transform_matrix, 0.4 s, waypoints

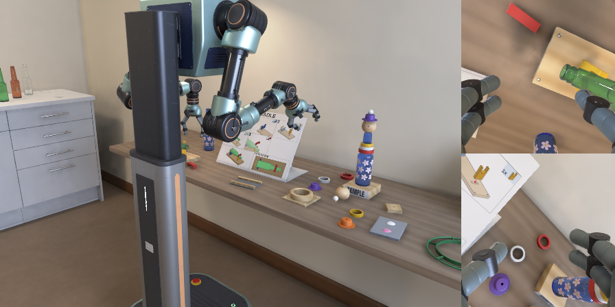R 478 -219 273, 78 4 -62, 49 -65 58, 64, tips 0 -41 146, 12 40 147, -12 40 146. L 360 346 152, 0 0 -100, -33 94 0, 76, tips 0 47 145, 12 -46 147, -12 -46 147. Base. Camera -830 -1012 605, 70 65 -30, 68 -73 0
right matrix: 0.387 0.491 0.781 0.478 0.757 -0.653 0.035 -0.219 0.527 0.577 -0.624 0.273; gripper: 0.064; thumb: 0.000 -0.041 0.146; index: 0.012 0.040 0.147; middle: -0.012 0.040 0.146
left matrix: -0.943 -0.333 0.002 0.360 -0.333 0.943 -0.004 0.346 -0.001 -0.005 -1.000 0.152; gripper: 0.076; thumb: 0.000 0.047 0.145; index: 0.012 -0.046 0.147; middle: -0.012 -0.046 0.147
base: 0.000 0.000 0.000

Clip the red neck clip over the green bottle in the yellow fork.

right matrix: 0.386 0.491 0.781 0.478 0.756 -0.653 0.037 -0.219 0.528 0.577 -0.623 0.273
left matrix: -1.000 -0.020 -0.001 0.317 -0.020 1.000 -0.005 0.298 0.001 -0.005 -1.000 0.107; gripper: 0.077; thumb: 0.000 0.048 0.145; index: 0.012 -0.047 0.146; middle: -0.012 -0.047 0.147
